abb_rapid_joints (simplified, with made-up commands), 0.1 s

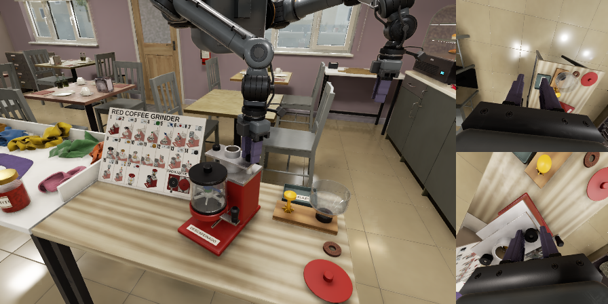R joints 98 26 -127 79 -59 12 -131, 562 -226 990, 0 -2 -100, 100 9 0, 33. L joints 107 22 -122 65 -74 25 -3, 619 241 1130, 0 0 -100, 71 -71 0, 34. Torso joints 542. Base. Camera 1095 -589 1344, -78 42 -47, 47 88 1
T_ROB_R: MoveAbsJ [98.3,25.6,-126.9,79.2,-59.5,12.4,-130.5], v10, fine, tool0;
T_ROB_R: g_MoveTo 33.2;
T_ROB_L: MoveAbsJ [107.5,22.5,-121.7,65.2,-74.2,24.9,-3.4], v10, fine, tool0;
T_ROB_L: g_MoveTo 33.7;
Set_torso [542.1];
Set_base [0.0,0.0,0.0];

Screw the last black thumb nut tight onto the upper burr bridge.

T_ROB_R: MoveAbsJ [100.6,24.6,-131.0,80.7,-55.8,13.9,-150.0], v200, fine, tool0;
T_ROB_R: g_MoveTo 16.2;
